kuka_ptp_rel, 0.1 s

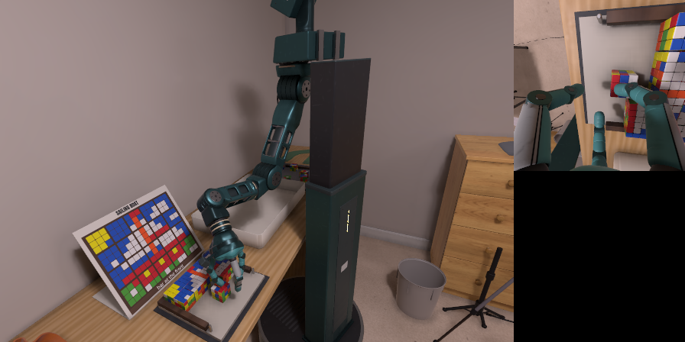R joints -97 26 74 46 -83 110, -74 464 862, -15 3 -99, 97 -21 -15, 53, tips 0 -35 152, 30 17 153, -30 17 152. Torso joints 723. Base. Camera -584 768 1443, 71 -60 -38, -66 -75 -7

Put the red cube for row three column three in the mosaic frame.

PTP_REL {A1 -0.96, A2 -0.75, A3 0.60, A4 -0.25, A5 0.78, A6 0.55}
GRIP(55.1)
SET_thumb({thumb_x 0.0, thumb_y -1.0, thumb_z 1.0})
